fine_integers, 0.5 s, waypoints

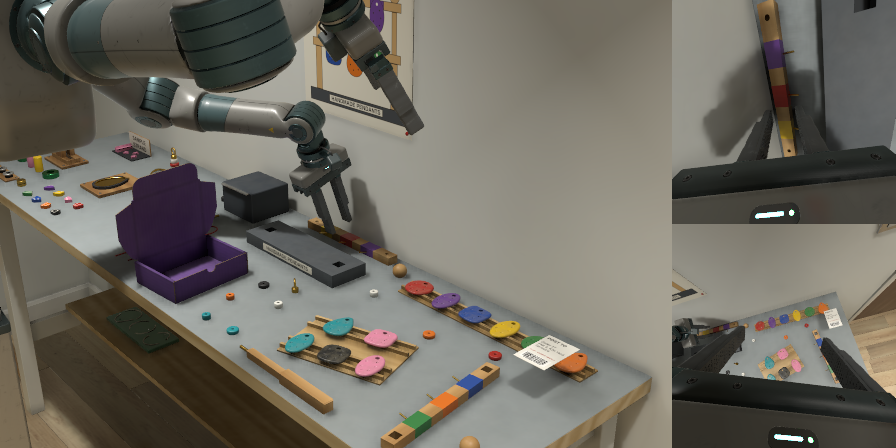R 477 -409 468, 57 7 -82, -23 -94 -24, 128. L 689 77 50, 32 4 -95, -94 -10 -32, 38. Base. Camera -296 -1435 826, 50 77 -40, 83 -55 -2
47701,-40937,46753,-28153,4472,-8639,12800,68896,7699,4987,-21436,19201,-3146,3823,0,0,0

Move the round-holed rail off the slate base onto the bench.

47733,-40934,46741,-28156,4474,-8625,12800,69874,7870,2171,-21434,19195,-3170,3823,14,-11,0
